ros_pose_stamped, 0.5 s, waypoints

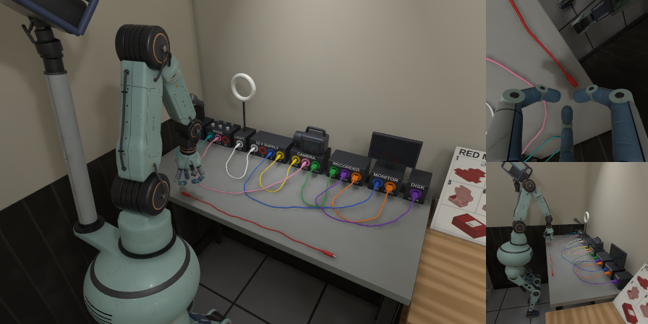R 260 112 68, -1 16 -99, -40 91 15, 22, tips 0 -19 133, 16 10 133, -16 9 133. Base. Camera -443 -614 786, 70 46 -54, 53 -85 -4
pose: {position: {x: 0.2604, y: 0.1123, z: 0.0676}, orientation: {x: -0.203, y: 0.976, z: 0.078, w: 0.012}}
gripper: {position: 0.0217}
thumb: {thumb_x: 0.0000, thumb_y: -0.0192, thumb_z: 0.1329}
index: {index_x: 0.0162, index_y: 0.0096, index_z: 0.1328}
middle: {middle_x: -0.0160, middle_y: 0.0094, middle_z: 0.1328}
base: {forward: 0.0000, left: 0.0000, turn_left: 0.000}

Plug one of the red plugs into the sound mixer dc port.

pose: {position: {x: 0.2567, y: 0.1120, z: -0.0017}, orientation: {x: -0.199, y: 0.977, z: 0.074, w: 0.018}}
gripper: {position: 0.0271}
thumb: {thumb_x: 0.0000, thumb_y: -0.0217, thumb_z: 0.1329}
index: {index_x: 0.0188, index_y: 0.0105, index_z: 0.1327}
middle: {middle_x: -0.0186, middle_y: 0.0111, middle_z: 0.1328}
